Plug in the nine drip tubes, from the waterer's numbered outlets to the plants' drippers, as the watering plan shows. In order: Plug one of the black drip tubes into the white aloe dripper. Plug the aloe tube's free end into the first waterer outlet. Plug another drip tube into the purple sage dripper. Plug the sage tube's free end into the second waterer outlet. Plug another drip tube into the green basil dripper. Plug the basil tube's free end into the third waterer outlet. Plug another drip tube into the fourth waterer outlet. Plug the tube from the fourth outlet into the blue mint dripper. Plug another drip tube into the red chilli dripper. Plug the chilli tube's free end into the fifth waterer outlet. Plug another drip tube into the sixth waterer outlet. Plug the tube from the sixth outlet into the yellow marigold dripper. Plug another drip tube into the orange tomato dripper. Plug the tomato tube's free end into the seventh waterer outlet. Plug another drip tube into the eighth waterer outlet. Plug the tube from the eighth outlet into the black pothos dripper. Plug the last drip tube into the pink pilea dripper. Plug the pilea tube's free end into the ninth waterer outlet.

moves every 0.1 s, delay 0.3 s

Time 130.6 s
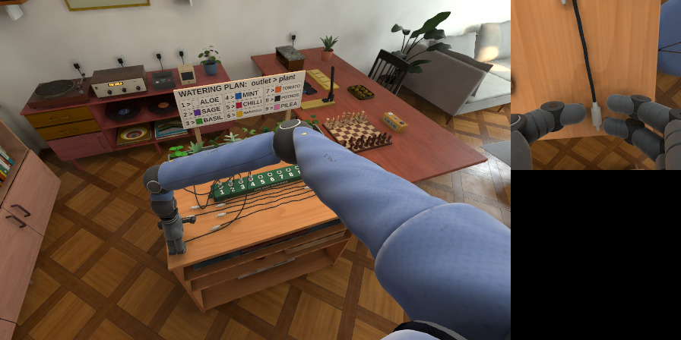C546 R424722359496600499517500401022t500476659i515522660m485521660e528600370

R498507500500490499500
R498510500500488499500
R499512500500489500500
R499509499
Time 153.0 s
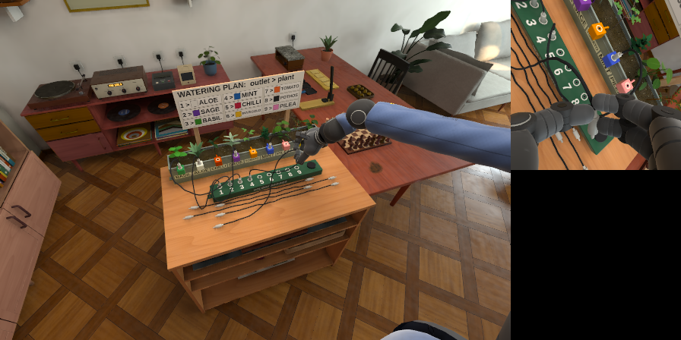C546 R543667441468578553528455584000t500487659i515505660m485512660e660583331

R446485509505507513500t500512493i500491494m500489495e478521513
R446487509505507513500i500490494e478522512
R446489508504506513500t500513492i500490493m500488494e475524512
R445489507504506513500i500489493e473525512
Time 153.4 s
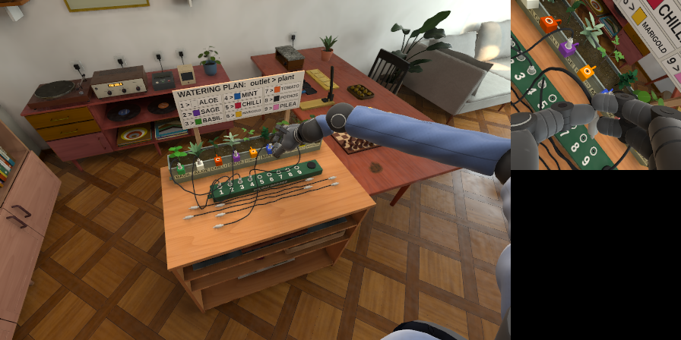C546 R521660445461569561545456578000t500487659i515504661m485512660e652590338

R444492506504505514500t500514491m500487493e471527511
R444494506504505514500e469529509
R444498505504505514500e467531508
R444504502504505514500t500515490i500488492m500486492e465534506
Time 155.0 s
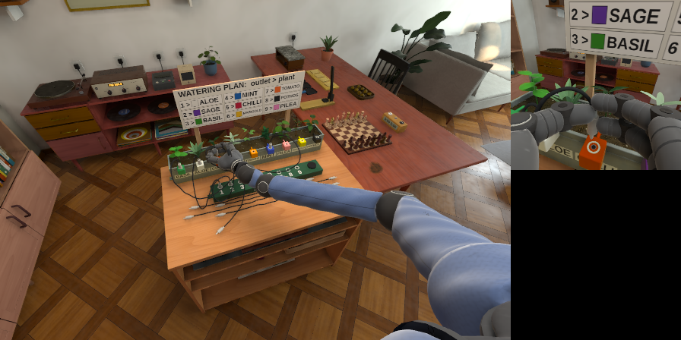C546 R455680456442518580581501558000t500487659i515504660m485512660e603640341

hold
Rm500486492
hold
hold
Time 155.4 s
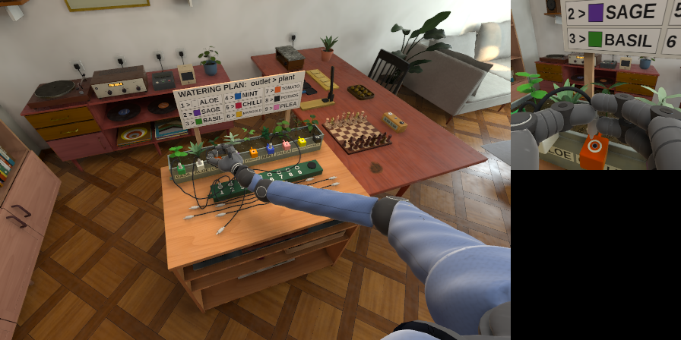C546 R455682456443515581582504557000t500487659i515504660m485512661e601643339

hold
hold
R501499499
R503500499
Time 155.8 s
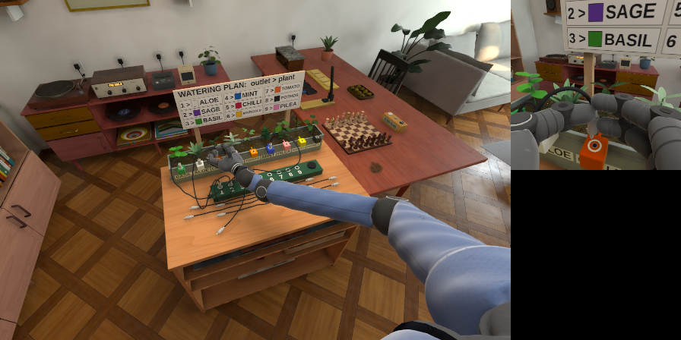C546 R455682456443515581582503557000t500487659i515504660m485512661e600643339

R503502499
R502503499
R500503499
R499503499
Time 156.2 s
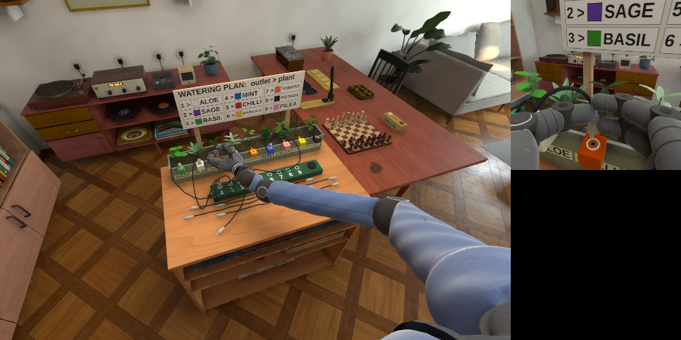C546 R456682456443515581582503557000t500487659i515504660m485512661e601643339

R499504499
R500504499
R499504498501500500500
R498504497502499498500
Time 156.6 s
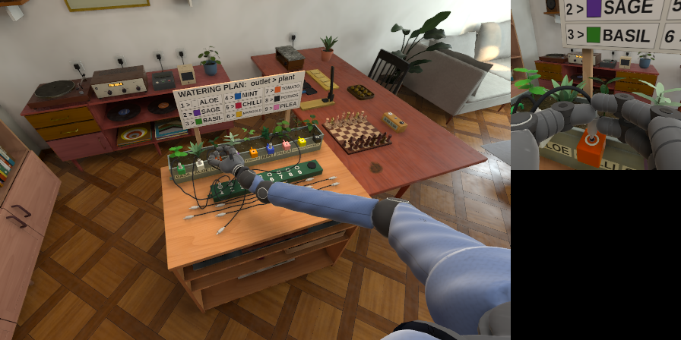C546 R457684456443515581582503558000t500487659i515504660m485512661e601644338

R498505497502499497500e498498503
R498507496e498498503
R498508497501500499500e497501500
R499509497
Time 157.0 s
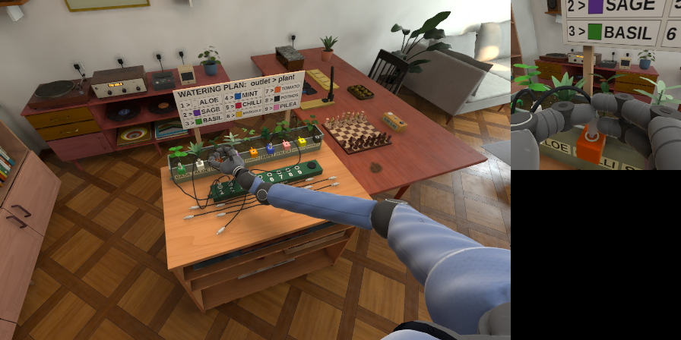C546 R456686456442514581581501558000t500487659i515504660m485512661e600645338

R499509497
R499506497
hold
hold
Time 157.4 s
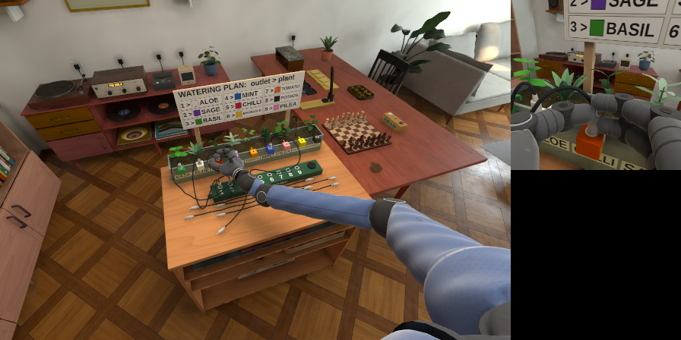C546 R456688456443513581582499558000t500487659i515504660m485512661e599645339

hold
R499502497t500514491i500490493m500487493
R500499496t500505495i500501497m500496496
R502498493t500494499i500513499m500506498
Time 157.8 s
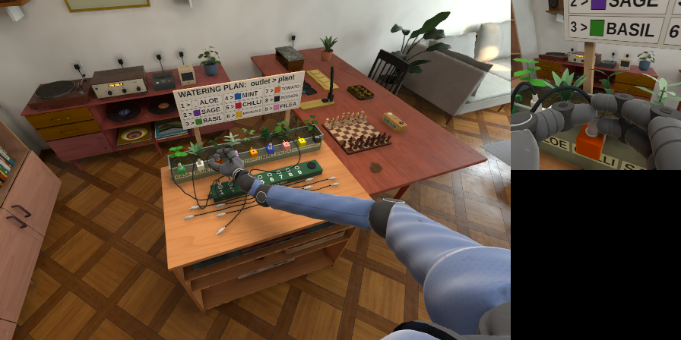C546 R456688457443513581582499558000t500487659i515504660m485512661e599645339

R506497488499499499500t500489501i500517500m500510499
R513495478498499496500t500488501i500517501m500511500
R520493471498499492500t500490500i500509501m500509501e532487496
R523491465496497488500m500504500e540478499
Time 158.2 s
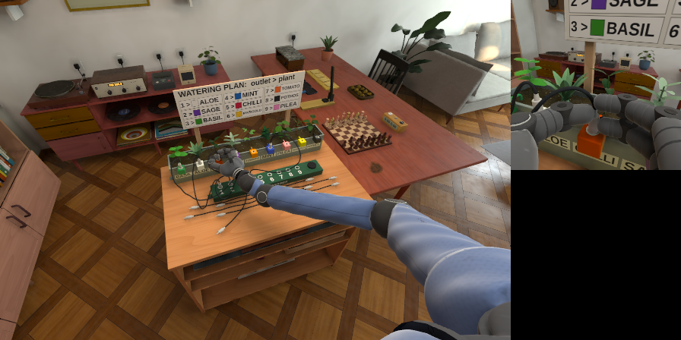C547 R457688455443514581581499558004t500485658i515510659m485514659e600645337

R525490462494496484500t500499499m500500501e543472501
R524490459494496482500t500502500m500498500e541470501
R522491457494495481500t500503500e536469501
R516491455493494482500e529470503
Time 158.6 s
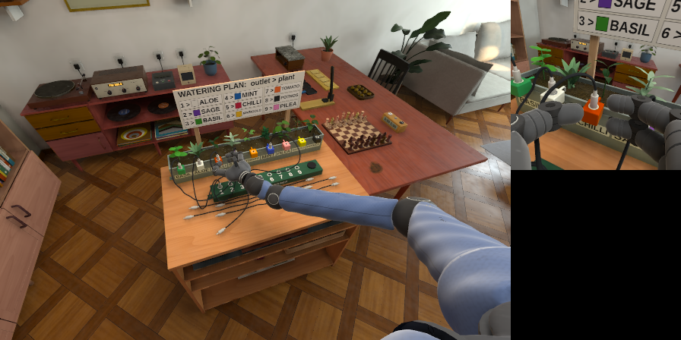C546 R466686442443526578579491560027t500474659i515522660m485524660e613640336

R510491453492493482500e521473506
R503491451492493482500e511477510
R499492453492492482500e501480514
R496494463492492482500e490482520
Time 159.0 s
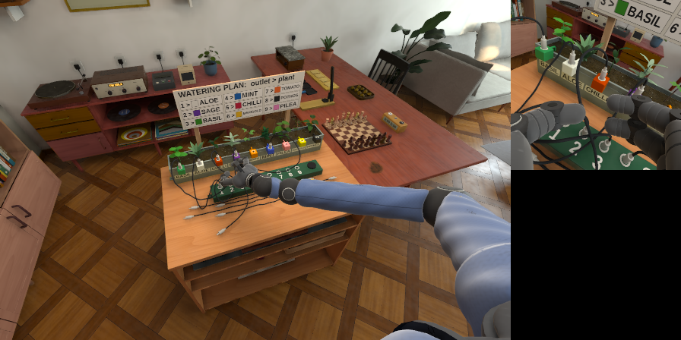C546 R474683424448547571571477567023t500476658i515522660m485522660e628628336

R496495476493490482500e482481526
R497497488503480477500e485476526
R500497497515469471500e493470523
R500498499521464470500
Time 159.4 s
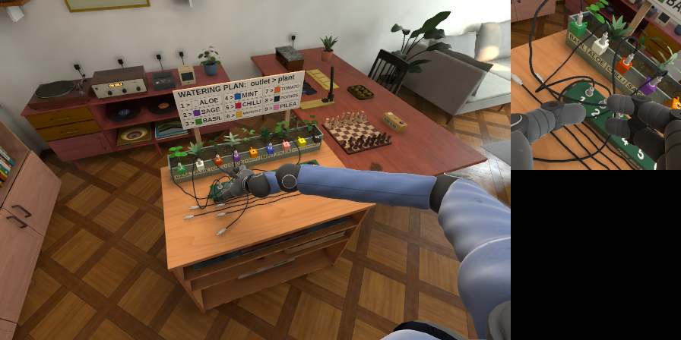C546 R474681406455565560556468577023t500477658i515522660m485522660e629620341

R499499499521463470500e497470518
R499499499521463470500
R499498499522462470500e495468517
R499499499522462470500
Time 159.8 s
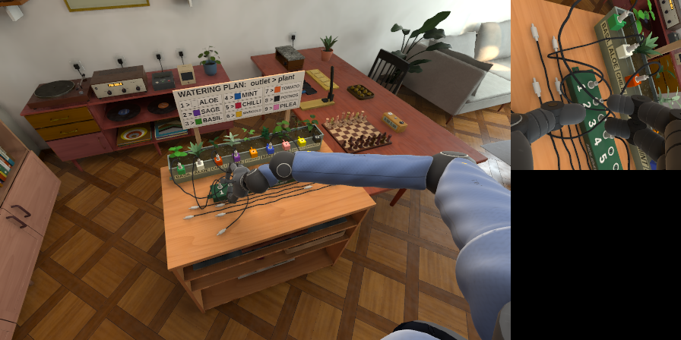C546 R475681404457570557501438578023t500477658i515522660m485522660e625610350

R499498499522463470500e494468516
R499499499521463470500
R499499499521463471500e492469514
R500499499522462471500
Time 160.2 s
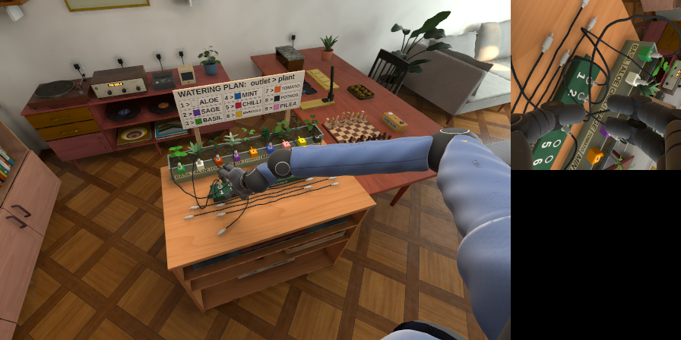C546 R474681404457571556437432537023t500477658i515522660m485522660e623597357

R500498499522462470500e490467514
R500498499522463470500
R499499499522463470500e485466514
R500499499522463470500
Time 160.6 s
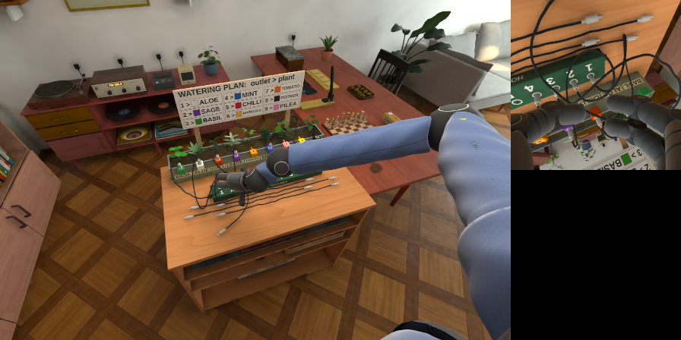C546 R474681404457571556410465475023t500477658i515522660m485522660e620584363

R499498499522462470500e482466512
R500499498522463470500e481466512
R500498499522463471500
R499498500522463471500e477464511
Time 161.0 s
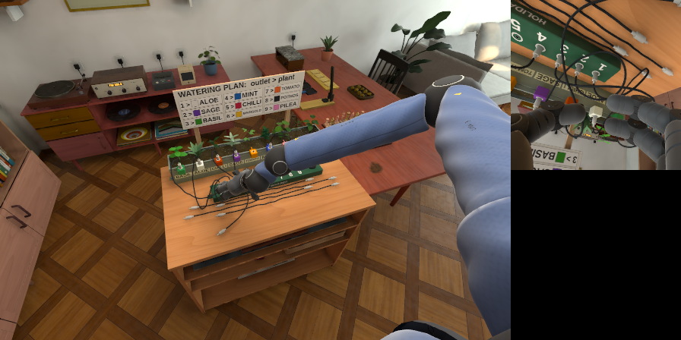C546 R474681404457571556434518427023t500477658i515522660m485522660e613570369

R499499499520465472500
R499499499513478482500
hold
hold
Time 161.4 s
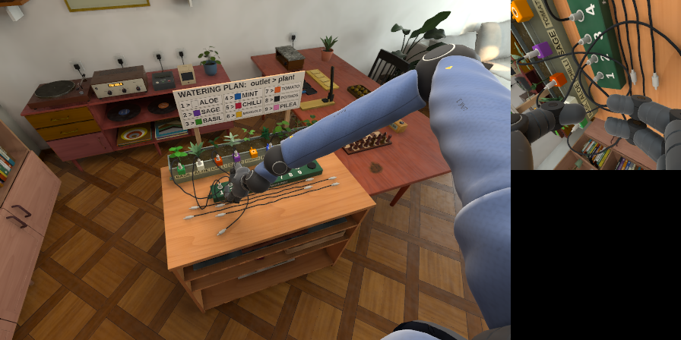C547 R474681404457570556496561421023t500477658i515522660m485522660e604555374

R500498499500500500500
hold
hold
hold
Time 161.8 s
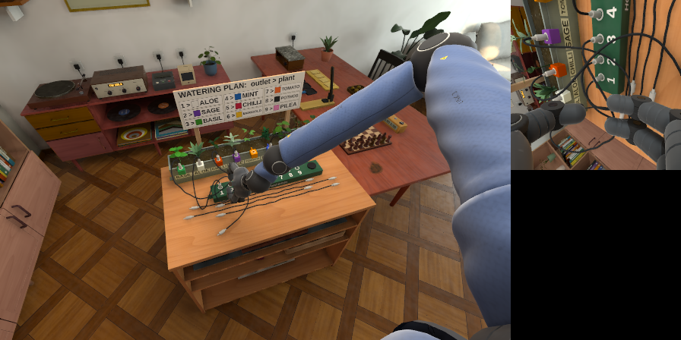C547 R475682404457571556513566426023t500477658i515522660m485522660e600550375

hold
R496502491496497494500e497504502
R492506481492493487500e492513502
R488511469490492485500e481515506
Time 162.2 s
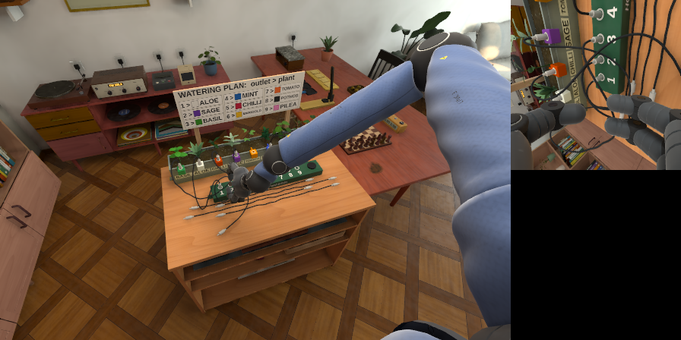C547 R475682404457571556513566426023t500477658i515522660m485522660e600550375

R485516460490491485500e464507510
R484523456489491485500
R484527459489491485500
R488536469489490486500
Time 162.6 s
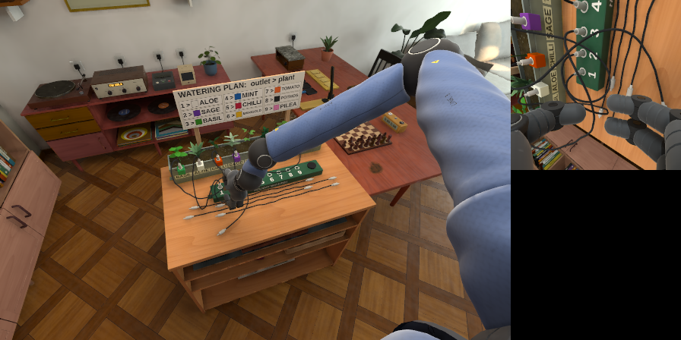C547 R471685395464582544530555422023t500477658i515522660m485522660e595553376

R492544479488490486500e456516506
R496546489487490487500e460519503
R497542496488489488500e462519501
R497534500488489489500e469523499
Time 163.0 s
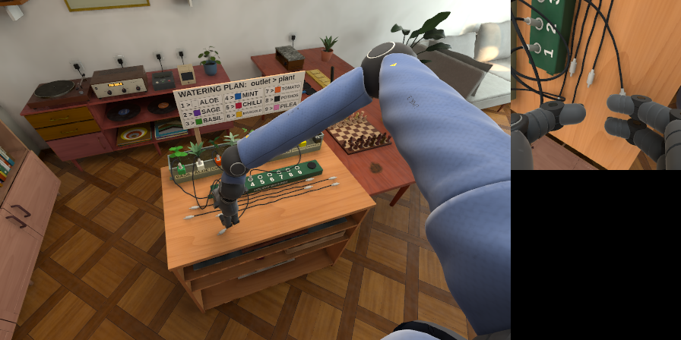C546 R467700380477594526551534421023t500477658i515522660m485522660e576556381

R498527500488490490500e478531497
R498518500490493492500e485526497
R499510499494495495500e488515498
R499503499e491503500
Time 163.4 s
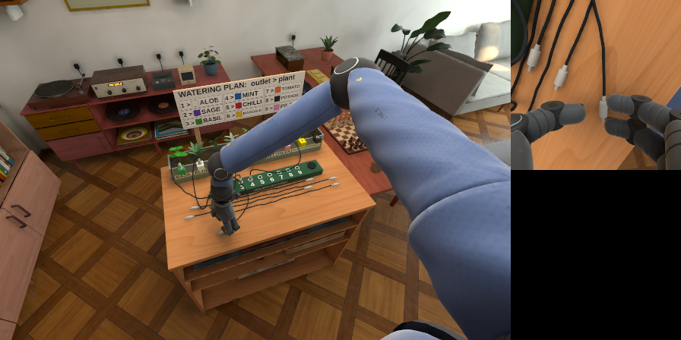C547 R466717378491599506567510426023t500477658i515522660m485522660e560565381

R499500499e496501500
hold
hold
hold
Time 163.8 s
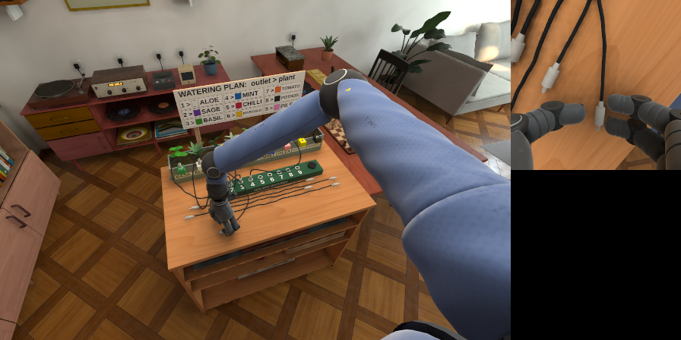C547 R466721377497600498572500430023t500477658i515522660m485522660e555571380

hold
hold
R500500500
hold
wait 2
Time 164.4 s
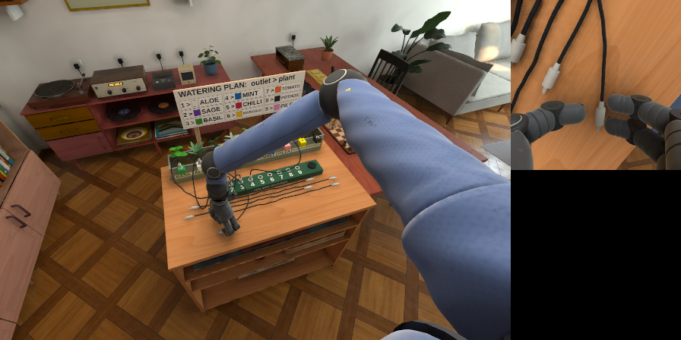C547 R466722377497600498571500430023t500477658i515522660m485522660e555571380

R501501496499501500500
R502505494499502500500
R502510495500503500500
R500513497500502501500t500503500i500496500m500496500
R499511498t500504500i500495500m500495500
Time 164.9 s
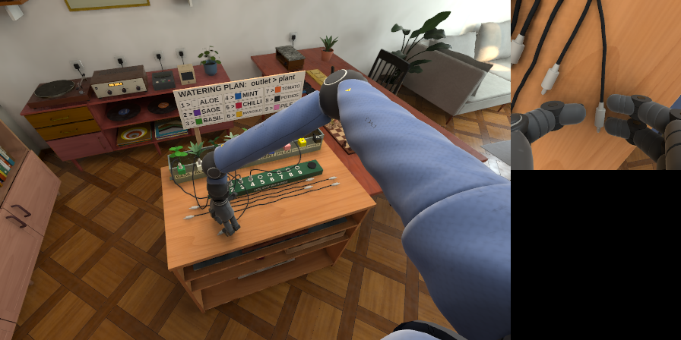C547 R466722377497600497571500430023t500477658i515522660m485522660e556572380

R500507499500501500500t500504500i500495500m500495500
Rt500504500i500495500m500495500
R499501499500500500500t500503500i500495500m500495500
Rt500503500m500495500
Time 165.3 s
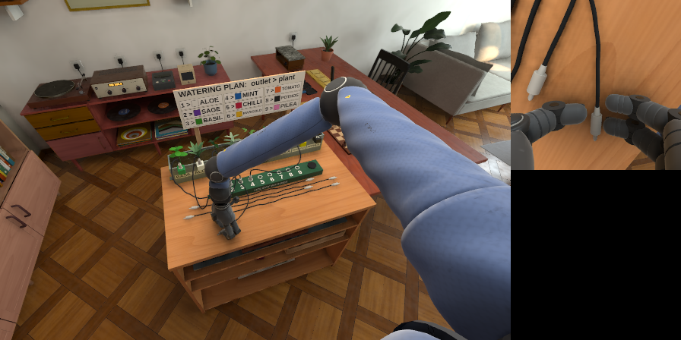C547 R467727376496600497569500428018t500479659i515519660m485519660e556576380

Rt500503500i500496501m500495500
Rt500499500i500496501m500500499
R500500498i500496501m500501500
Ri500496500
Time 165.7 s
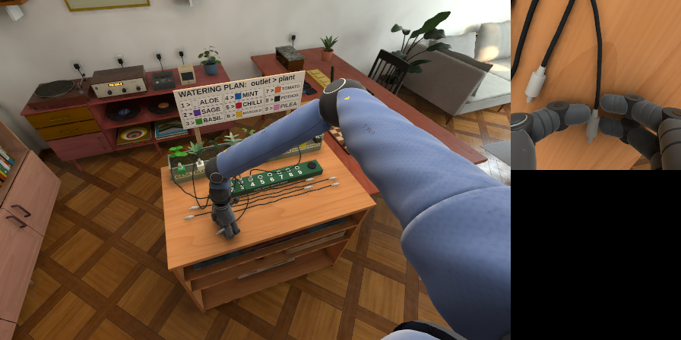C546 R467728377496600497569500427009t500483658i515514659m485514660e556576380

Ri500496501
Ri500496501
Ri500496501
Ri500496501
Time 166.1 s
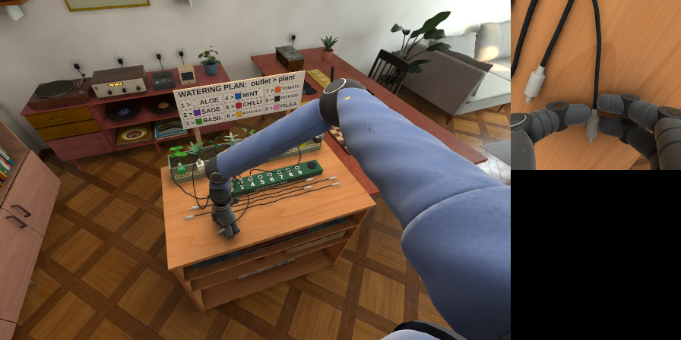C546 R467728376496600497569500427007t500482658i515510659m485514660e556576380

Rt500503499i500499500m500497499
R499498499t500509496i500495497m500493496
R499494499t500515492i500491494m500488493
R499488499t500514493m500488494
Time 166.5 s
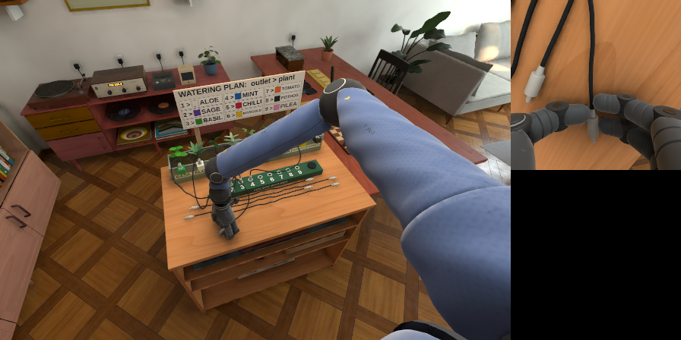C546 R467728376496600497569500427006t500482658i515505660m485514660e556576380

R500485499t500510495i500494496m500491496
R500489499t500506498i500496499m500494498
Ri500496498
Rm500493497
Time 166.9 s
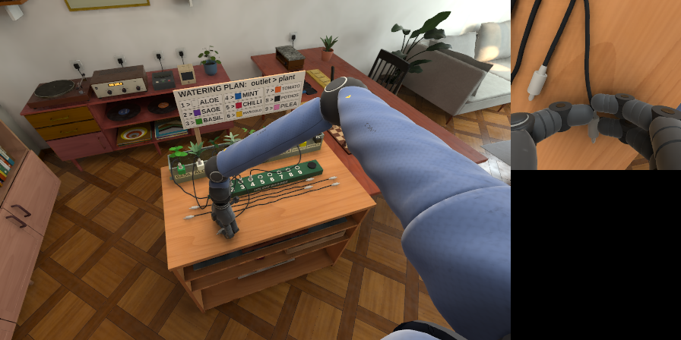C547 R467726376496600497569500427000t500486657i515504659m485512659e557575380

R499499499t500507497
R499498499
R499494498503502501500
R499489498507505503500
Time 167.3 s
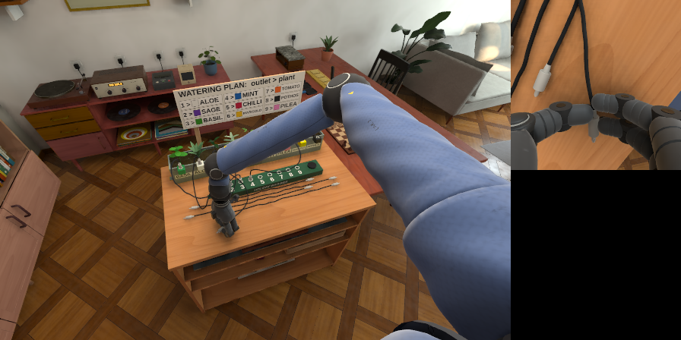C547 R467723376496600497569500427001t500485658i515504660m485513660e558573380

R500479497511507505500
R502470498514509506500e519486501
R505463501515510507500e523481501
R508462505515510508500t500508496i500494497m500491496e526481500
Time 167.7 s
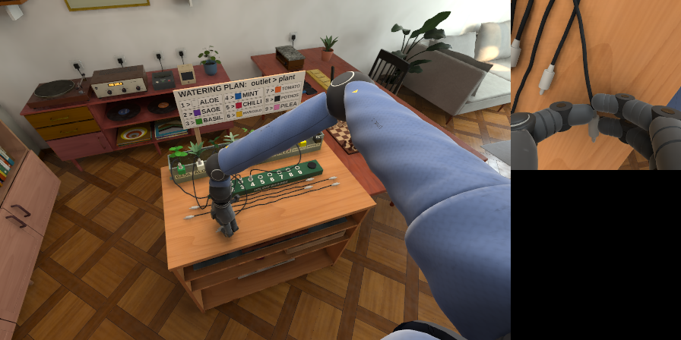C547 R467720376493600503565507424000t500486658i515504660m485513660e560572380

R514464511515510509500t500509495i500493496m500490496
R519469517514510509500t500511494i500492495m500489495
R524473521514510510500t500512493i500491495m500488494
R524476521514510511500t500514492i500489494m500487493
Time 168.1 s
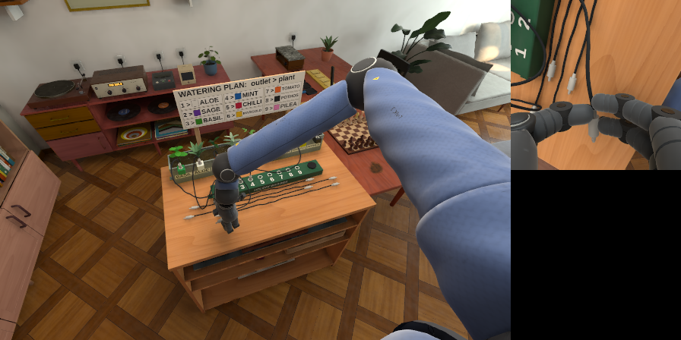C546 R469705378485595526551531420000t500486658i515504660m485513660e569565381

R519482516514509511500t500515490i500488493m500485492e542505490
R512488510513511512500e534512491
R505494504503523518500e532527488
R501498500493535526500t500516490e533538485
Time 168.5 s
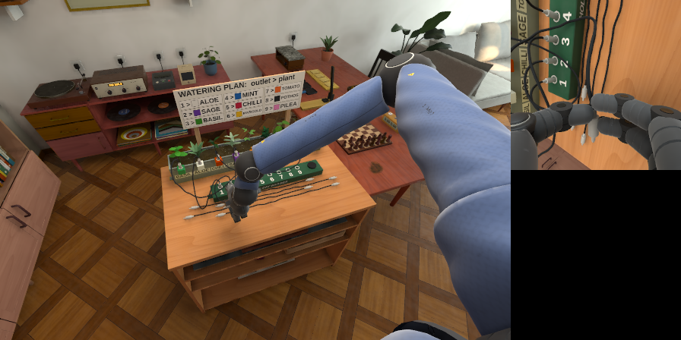C547 R479694388476585547533553422000t500486659i515503660m485512660e587561378

R499500498487541531500
R499500498486542532500e529541481
R499499499486542531500
R498499499486542531500e522538481
